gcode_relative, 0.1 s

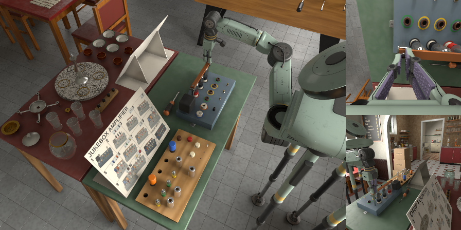R 691 -346 161, 0 0 -100, -7 100 0, 8. Base. Camera 303 780 1189, 29 -53 -79, -89 -46 -2

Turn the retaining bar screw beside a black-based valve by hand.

G91 G1 X-0.8 Y-1.3 Z0.0 A-0.1 B-0.1 C-12.9 S5.1
